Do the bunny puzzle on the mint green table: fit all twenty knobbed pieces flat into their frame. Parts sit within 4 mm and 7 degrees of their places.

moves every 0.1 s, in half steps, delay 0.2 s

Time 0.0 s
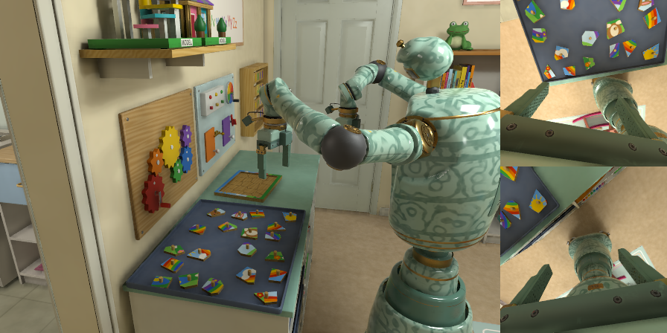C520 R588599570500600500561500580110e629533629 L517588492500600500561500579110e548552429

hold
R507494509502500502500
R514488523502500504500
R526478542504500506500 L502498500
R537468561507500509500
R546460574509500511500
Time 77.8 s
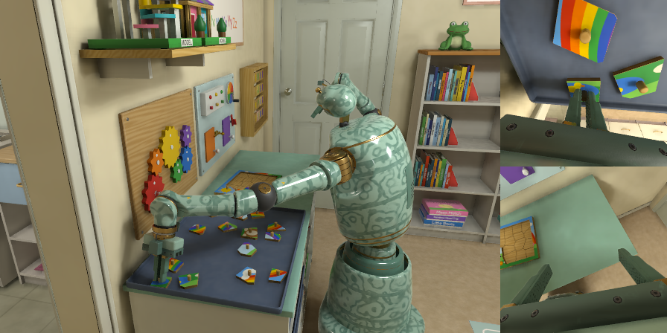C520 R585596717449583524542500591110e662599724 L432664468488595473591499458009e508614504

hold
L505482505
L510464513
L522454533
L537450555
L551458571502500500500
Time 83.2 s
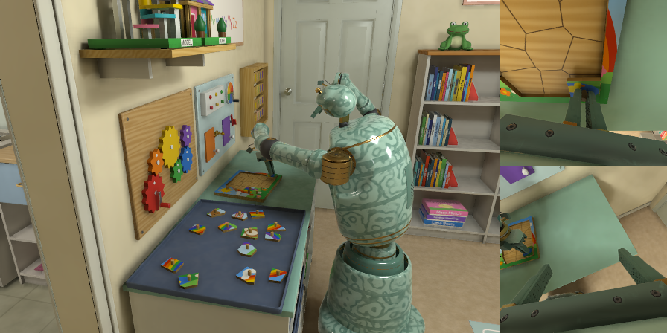C520 R585596717449583524542500591110e662600724 L528660666527595482559498581009e521607603

L502508500
L502506500
hold
hold
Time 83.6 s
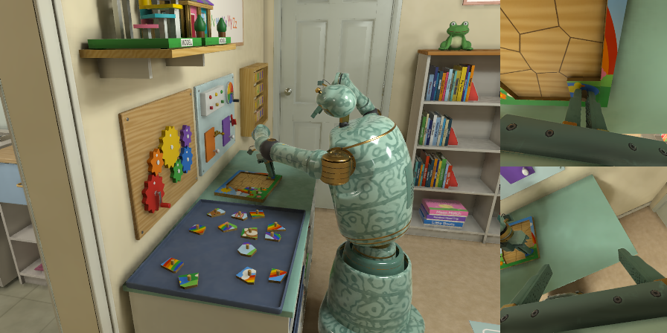C520 R585596717449583524542500591110e662600724 L528662666527595482559498581009e521608603

L502500500500500500517
hold
hold
hold
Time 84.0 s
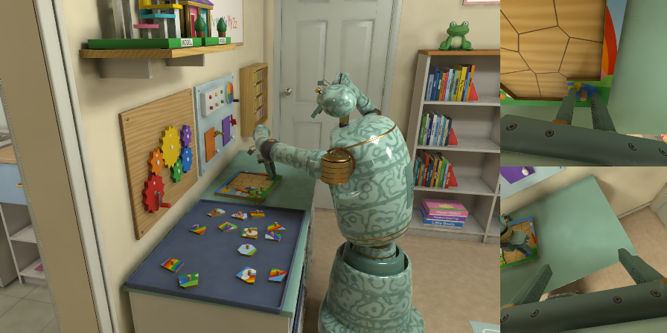C520 R585596717449583524542500591110e662600724 L529662666527595482559499580026e521608604

L500496498
L498482500
L492466497
L479456477502498502500
L460454454503498504500
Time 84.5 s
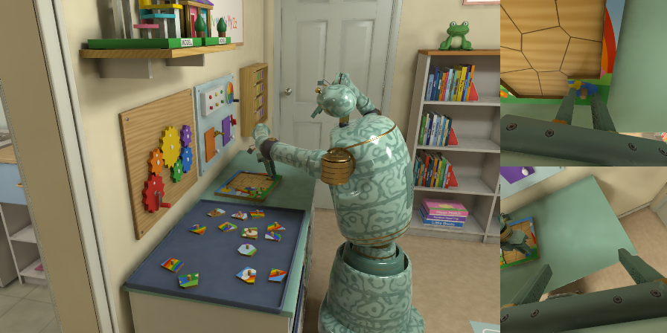C520 R585596717449583524542500591110e662600724 L528659666527595482559499581026e521606603

L450464431503498504500
L448478419503500504500
L447490412503500504500
L449496409501498504500
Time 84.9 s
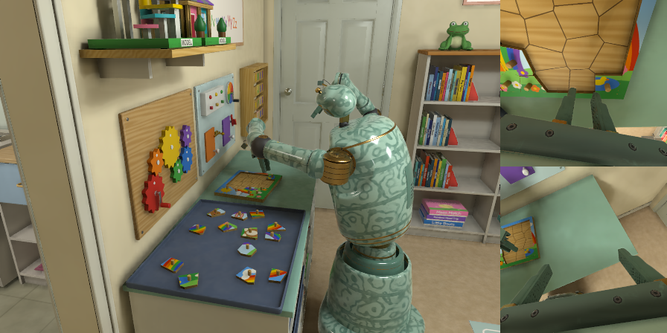C520 R585596717449583523542500591110e662600724 L519651655524596485558499581026e512601593

L450498407501498504500
L450500407501498504500
L448500406501500504500e474510406
L447500408501500504500
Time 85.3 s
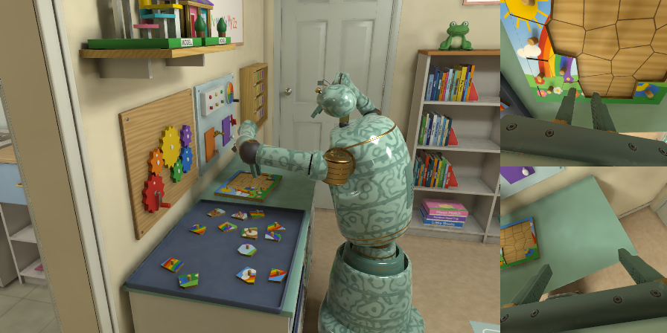C520 R585596717449583523542500591110e662600724 L506651633520597488557499582026e499599566

L447500408501498504500
L447500408503498504500
L447500408503498504500
L449500409501500504500
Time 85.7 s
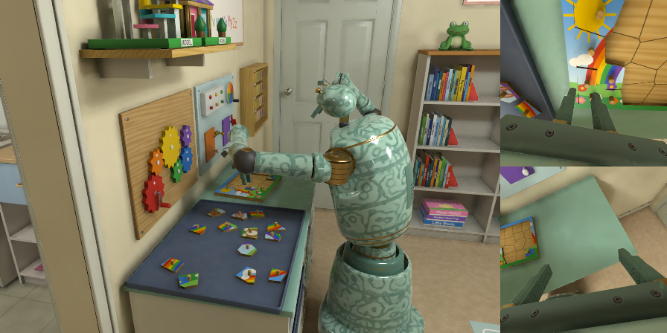C520 R585596717449583523542500591110e662600724 L493651613516598491556498583026e496601546

L447498410501500506500
L447498410501498506500e514514425
L447498408501498504500
L449500411501498504500
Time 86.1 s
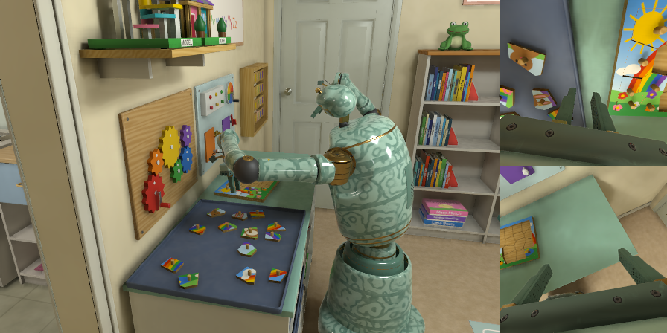C520 R585596717449583523542500591110e662600724 L483650596512599493556499583026e497602532

L447500410501498506500
L447500410501498506500
L447498410503498506500
L447500410
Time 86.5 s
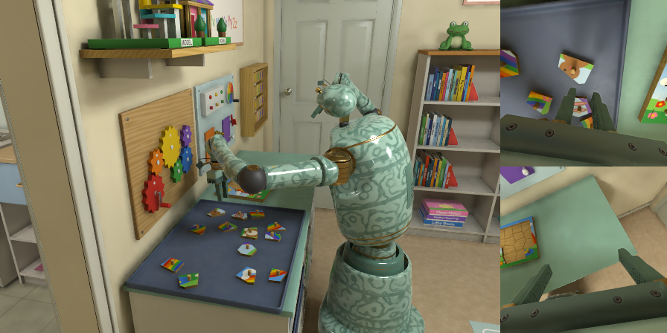C520 R585596717449583524542500591110e662599724 L471651576509600495555499584026e501605517

L449502413501500504500
L448504417503498506500
L455510426503498508500
L464516439
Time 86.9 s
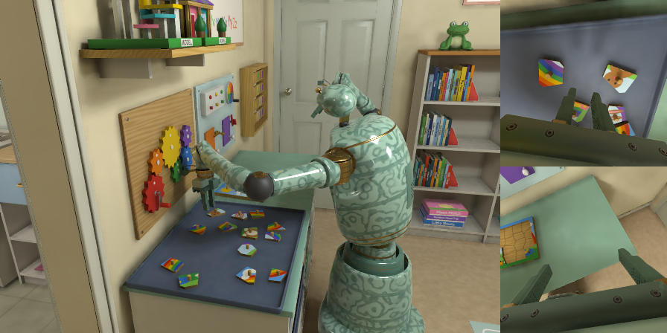C520 R585596717449583524542500591110e662599724 L457651554505600498553499584026e507608505

L473520458501500506500
L483520474501498506500
L494512487
hold
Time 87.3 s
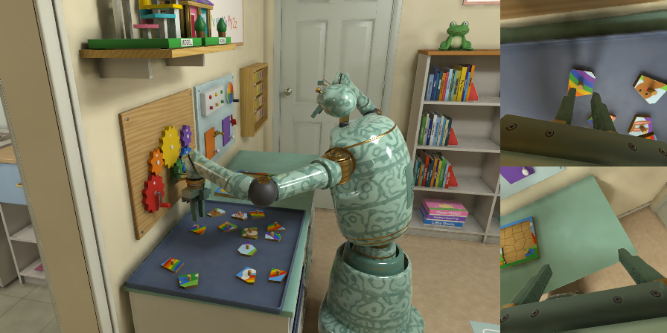C520 R585596717449583524542500591110e662599724 L451655544501600500553500585026e509610502

hold
hold
hold
L500514502
L499528504
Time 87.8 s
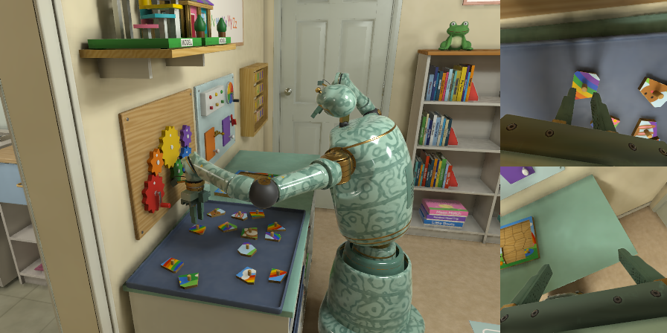C520 R585596717449583524542500591110e662599724 L450656543500600500552500585026e509610501

L500532502
L500526500
L500516500
L502508500
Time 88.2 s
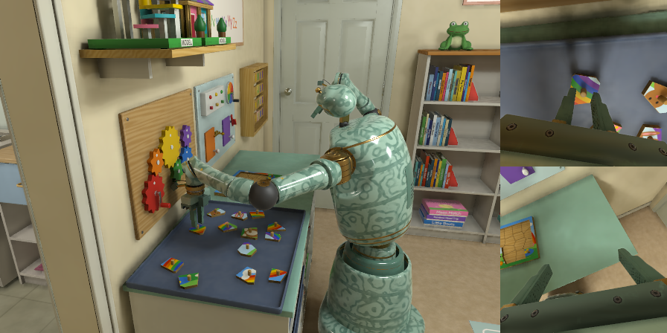C520 R585596717449583524542500591110e662599724 L450662544500600500552500585026e509613502

L502502500
hold
L500498500500500500474
hold
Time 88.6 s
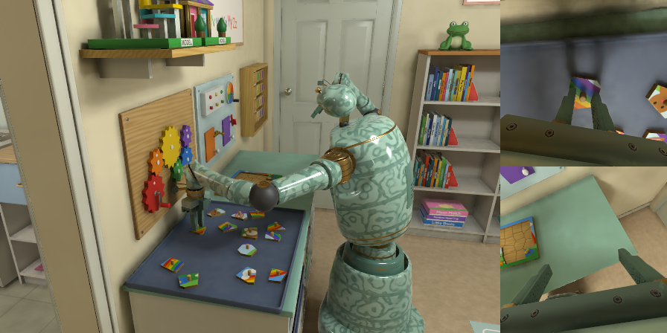C520 R585596717449583524542500591110e662599724 L450664544500600500552500585026e509613502

hold
hold
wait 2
L502484500500504500500
L504466502500510500500
